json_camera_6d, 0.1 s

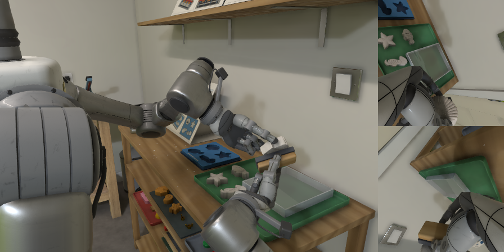R 204 88 641, 46 -78 41, 26 57 78, 19, tips 15 28 134, 16 77 135, 7 49 68, -11 46 61. L 195 42 654, 82 39 -42, -23 -45 -87, 31, tips 13 -18 134, 16 -82 135, 7 -49 67, -11 -46 60. Base. Camera 480, -4 -95 -31
{"right": {"position": [0.204, 0.088, 0.641], "rotation": [0.846, 0.252, -0.469, 0.263, 0.569, 0.779], "gripper": 0.019, "thumb": [0.015, 0.028, 0.134], "index": [0.016, 0.077, 0.135], "middle": [0.007, 0.049, 0.068], "ring": [-0.011, 0.046, 0.061]}, "left": {"position": [0.195, 0.042, 0.654], "rotation": [0.528, -0.803, 0.276, -0.227, -0.446, -0.866], "gripper": 0.031, "thumb": [0.013, -0.018, 0.134], "index": [0.016, -0.082, 0.135], "middle": [0.007, -0.049, 0.067], "ring": [-0.011, -0.046, 0.060]}, "base": [0.000, 0.000, 0.000]}

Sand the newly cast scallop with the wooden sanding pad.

{"right": {"position": [0.205, 0.087, 0.642], "rotation": [0.846, 0.253, -0.470, 0.262, 0.570, 0.778], "gripper": 0.004, "thumb": [0.023, 0.058, 0.124], "index": [0.021, 0.044, 0.123], "middle": [0.007, 0.049, 0.069], "ring": [-0.011, 0.046, 0.061]}, "left": {"position": [0.210, 0.039, 0.652], "rotation": [0.529, -0.803, 0.276, -0.225, -0.446, -0.866], "gripper": 0.016, "thumb": [0.021, -0.052, 0.125], "index": [0.020, -0.048, 0.125], "middle": [0.007, -0.048, 0.068], "ring": [-0.011, -0.046, 0.061]}, "base": [0.000, 0.000, 0.000]}
